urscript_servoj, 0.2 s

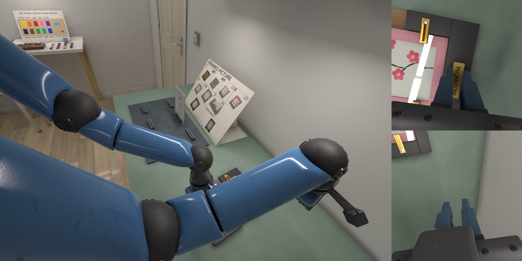R joints 22 25 84 0 -84 -104, 624 -441 184, 39 -17 -90, 90 -11 41, 19. L joints -47 39 35 13 -65 122, 444 -239 31, -5 -26 -97, -98 18 0, 17. Torso joints 828. Base. Camera 215 -400 624, 54 54 -65, 74 -67 5
servoj([0.3913, 0.4278, 1.4699, -0.0060, -1.4595, -1.8124]) # right
rq_move(203) # right
servoj([-0.8141, 0.6722, 0.6125, 0.2338, -1.1401, 2.1206]) # left
rq_move(210) # left
set_torso([0.828])
set_base([0.000, 0.000, 0.0000])

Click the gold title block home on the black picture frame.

servoj([0.3904, 0.4291, 1.4722, -0.0068, -1.4632, -1.8117]) # right
servoj([-0.8138, 0.6483, 0.6579, 0.2326, -1.1588, 2.1246]) # left
rq_move(255) # left
set_base([0.000, 0.000, 0.0001])
